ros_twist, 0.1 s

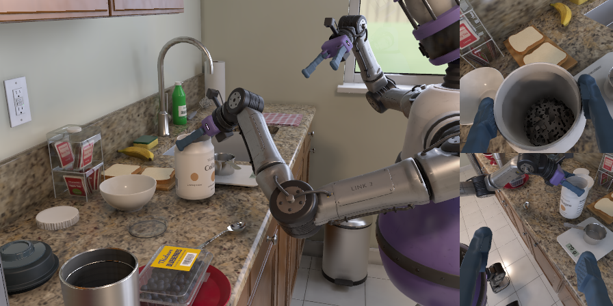R 367 -248 1257, 39 74 -54, 73 -61 -30, 100. L 676 -8 1085, 75 -32 -58, -40 -92 0, 95. Camera 269 1133 1438, 25 -92 -31, -97 -26 -1

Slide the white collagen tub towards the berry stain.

right_twist: {linear: {x: 0.000, y: 0.000, z: 0.000}, angular: {x: 0.00, y: 0.00, z: 0.00}}
right_gripper: {position: 0.100}
left_twist: {linear: {x: -0.084, y: 0.047, z: -0.004}, angular: {x: 0.00, y: 0.00, z: 0.00}}
left_gripper: {position: 0.085}
